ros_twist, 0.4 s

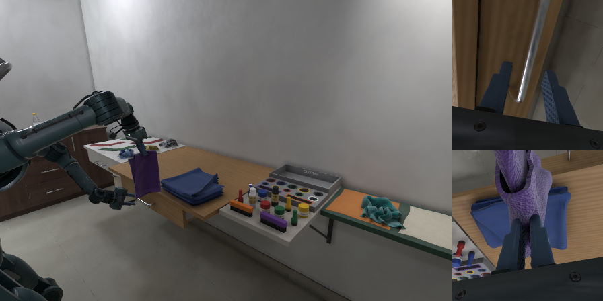R 558 -87 1088, 31 0 -95, -1 100 0, 8. L 588 133 760, 88 1 -47, -47 2 -88, 35. Base. Camera 33 -1056 1403, 72 64 -29, 66 -75 -1

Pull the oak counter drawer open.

right_twist: {linear: {x: 0.000, y: 0.000, z: 0.000}, angular: {x: 0.00, y: 0.00, z: 0.00}}
right_gripper: {position: 0.004}
left_twist: {linear: {x: 0.057, y: 0.003, z: -0.035}, angular: {x: 0.00, y: -0.01, z: -0.02}}
left_gripper: {position: 0.032}
cmd_vel: {linear: {x: 0.000, y: 0.000}, angular: {z: 0.000}}
